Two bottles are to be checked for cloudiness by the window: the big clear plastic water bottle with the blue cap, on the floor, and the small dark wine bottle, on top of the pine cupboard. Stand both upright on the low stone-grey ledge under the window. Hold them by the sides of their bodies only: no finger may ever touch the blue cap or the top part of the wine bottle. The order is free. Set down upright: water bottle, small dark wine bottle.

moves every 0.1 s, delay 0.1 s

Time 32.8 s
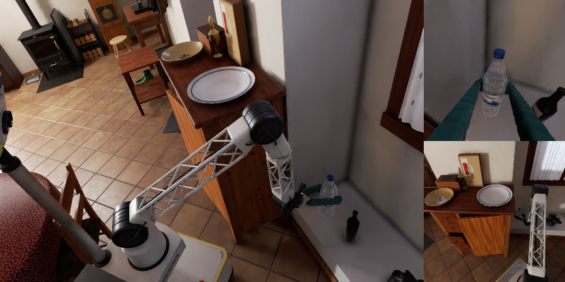C540 R600852505568559544555499416089e513662456

hold
hold
R499496499
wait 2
R499495499
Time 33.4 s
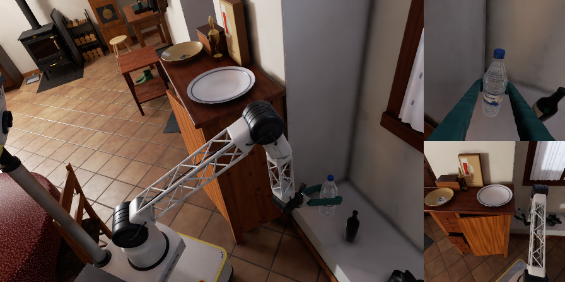C540 R600852506568559544555499416089e513662456

hold
hold
hold
R499497499
R499499499500501501500
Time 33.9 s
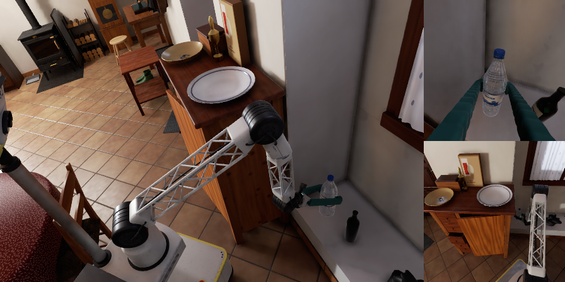C540 R600852505568559544555499416089e513662456

R499501499
R498501500
R498501500
R499503499
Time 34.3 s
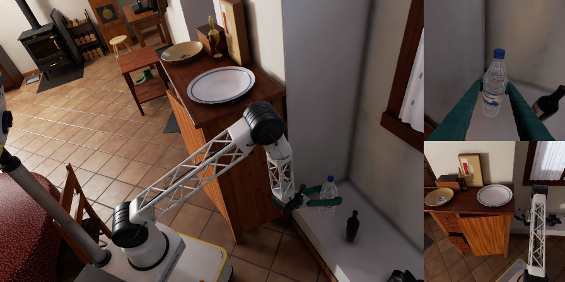C540 R600853505568559544554500416089e514663456

R499496499500500500500
R499497500500500500500
hold
hold
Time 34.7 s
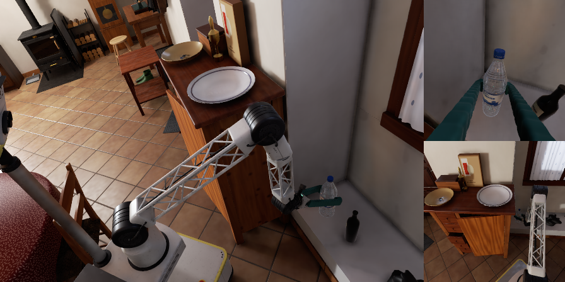C540 R600853505569558544554500416089e514664456

hold
hold
R499496499
hold
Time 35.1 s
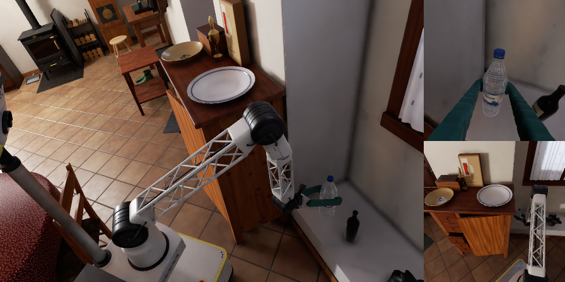C540 R600853505568559543554499416089e514664457

hold
hold
R499496500499500500526
R500499501
R500499500500500500500
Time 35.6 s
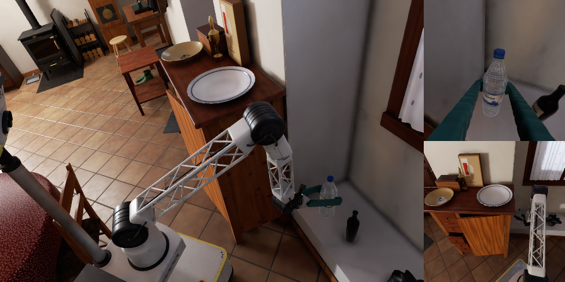C540 R600853505568559543554499416089e514664457

hold
hold
hold
hold
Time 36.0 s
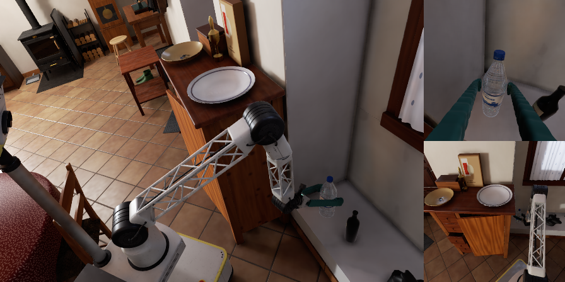C540 R600853505569558544554499416112e514663457

hold
hold
hold
R500500501
